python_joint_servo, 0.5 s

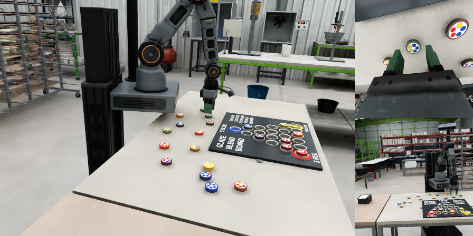R joints -8 30 140 2 10 20, 339 38 48, 0 0 -100, -25 -97 0, 52. Torso joints 544. Base. Camera 253 -1229 464, -5 94 -35, 100 7 4
arm.servo_j([-0.133, 0.523, 2.444, 0.027, 0.174, 0.353])
arm.gripper.move(0.052)
torso.move(0.544)
base.move(0.000, 0.000, 0.000)

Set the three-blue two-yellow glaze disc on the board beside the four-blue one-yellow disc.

arm.servo_j([-0.142, 0.553, 2.437, -0.017, 0.156, 0.407])
